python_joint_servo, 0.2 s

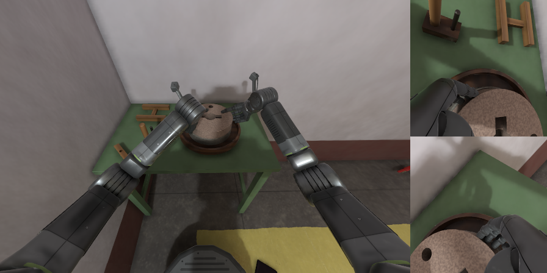R joints 63 18 -32 72 39 -76 105, 709 -110 123, 32 77 -55, 51 -63 -58, 77, tips 15 1 124, 20 91 125, 3 94 125, -12 90 122, -27 92 108. L joints 63 8 -46 87 16 -97 167, 653 44 139, 75 -47 -47, 0 -71 70, 96, tips 15 12 123, 21 -105 125, 5 -109 125, -13 -107 122, -28 -104 102. Torso joints 204. Base. Camera 147 13 551, 69 -1 -73, -1 -100 1
right.servo_j([1.101, 0.314, -0.564, 1.256, 0.676, -1.328, 1.835])
right.gripper.move(0.077)
right.move_thumb(0.015, 0.001, 0.124)
right.move_index(0.020, 0.091, 0.125)
right.move_middle(0.003, 0.094, 0.125)
right.move_ring(-0.012, 0.090, 0.122)
right.move_little(-0.027, 0.092, 0.108)
left.servo_j([1.095, 0.133, -0.807, 1.525, 0.273, -1.699, 2.907])
left.gripper.move(0.096)
left.move_thumb(0.015, 0.012, 0.123)
left.move_index(0.021, -0.105, 0.125)
left.move_middle(0.005, -0.109, 0.125)
left.move_ring(-0.013, -0.107, 0.122)
left.move_little(-0.028, -0.104, 0.102)
torso.move(0.204)
base.move(0.000, 0.000, 0.000)

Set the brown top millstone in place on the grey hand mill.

right.servo_j([1.113, 0.289, -0.557, 1.225, 0.728, -1.295, 1.781])
right.gripper.move(0.062)
right.move_thumb(0.015, 0.002, 0.124)
right.move_index(0.022, 0.080, 0.126)
right.move_middle(0.005, 0.070, 0.122)
right.move_ring(-0.013, 0.087, 0.122)
right.move_little(-0.027, 0.094, 0.107)
left.servo_j([1.088, 0.102, -0.799, 1.519, 0.263, -1.678, 2.950])
left.gripper.move(0.089)
left.move_index(0.020, -0.097, 0.127)
left.move_middle(0.002, -0.083, 0.126)
left.move_ring(-0.013, -0.095, 0.124)
left.move_little(-0.028, -0.104, 0.103)
